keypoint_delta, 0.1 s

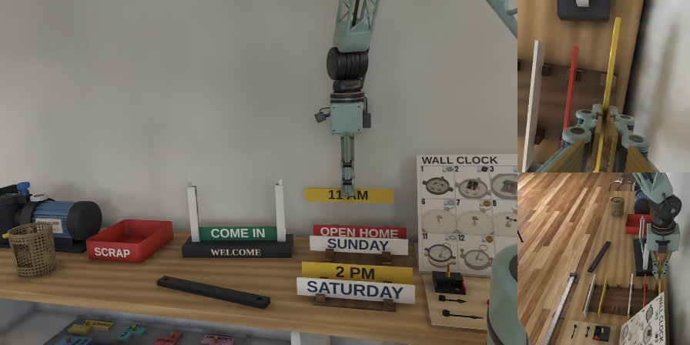R 234 289 1144, 1 100 6, 25 -6 97, 4. Camera 463, -1 20 98, 100 5 0

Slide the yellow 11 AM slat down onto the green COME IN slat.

R459458503499499500496501492
